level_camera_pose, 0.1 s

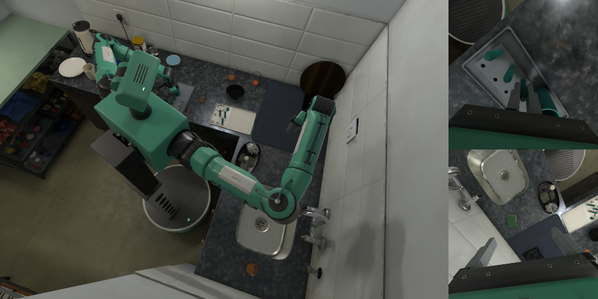R 365 860 472, 0 100 0, -79 0 62, 110. L -309 1324 1031, 1 100 0, -46 1 89, 12. Base. Camera 2223, 3 91 42, 100 -4 0
R591715368500600500421500562110 L423831508501600500454501589012 B500500500

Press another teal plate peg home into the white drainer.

L423829508501600500454501589000
